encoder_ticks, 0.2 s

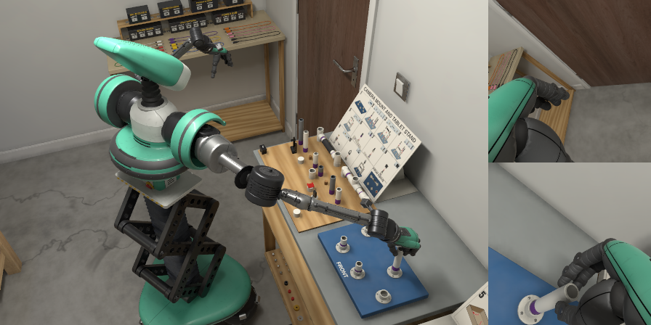R joints 77 107 -100 50 138 -39 -41, 209 -849 139, 3 -2 -100, 82 -57 3, 13, tips 15 32 124, 24 61 125, 6 60 125, -11 43 56, -22 42 51. L joints 65 35 -37 109 43 -104 42, 533 157 308, 0 0 -100, -100 0 0, 96, tips 15 12 123, 21 -106 124, 4 -106 125, -12 -107 122, -28 -104 102. Torso joints 285. Base. Camera -707 -1075 1298, 55 51 -66, 63 -77 -7
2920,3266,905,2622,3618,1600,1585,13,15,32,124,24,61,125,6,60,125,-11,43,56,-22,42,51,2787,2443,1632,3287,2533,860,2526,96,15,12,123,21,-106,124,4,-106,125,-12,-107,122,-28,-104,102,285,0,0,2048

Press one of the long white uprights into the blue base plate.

2933,3258,879,2615,3636,1609,1572,0,16,45,120,22,53,122,6,54,122,-11,43,56,-22,42,51,2786,2444,1632,3288,2534,860,2526,96,15,12,123,21,-106,124,4,-106,125,-13,-107,122,-28,-104,102,285,0,0,2048
